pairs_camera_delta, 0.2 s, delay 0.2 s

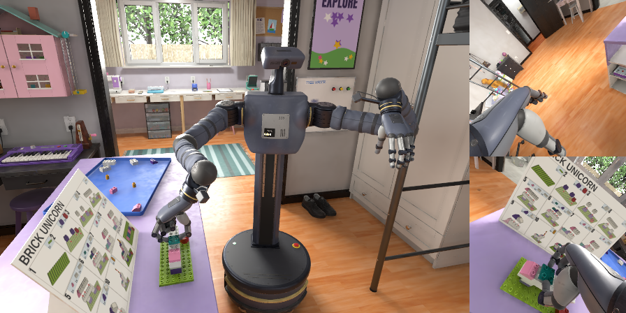R -179 246 797, 3 96 29, -97 9 -22, 17, tips 15 23 107, 17 65 108, 6 45 63, -10 43 56, -22 42 51. L 473 2 860, 0 93 36, 5 -36 93, 96, tips 15 12 123, 21 -106 124, 4 -106 125, -13 -107 122, -28 -104 102. Base. Camera 614, 0 -93 -36

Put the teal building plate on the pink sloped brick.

R: position x=-1 y=+4 z=+1 rotation rx=-0.1 ry=-0.1 rz=+0.0 grip=-15 thumb thumb_x=-1 thumb_y=+3 thumb_z=-2 index index_x=+1 index_y=-9 index_z=-4 middle middle_x=+0 middle_y=+0 middle_z=+0 ring ring_x=+0 ring_y=+0 ring_z=+0 little little_x=+1 little_y=-1 little_z=+1 | L: position x=+0 y=+0 z=+0 | base forward=+0 left=+0 turn_left=+0.0
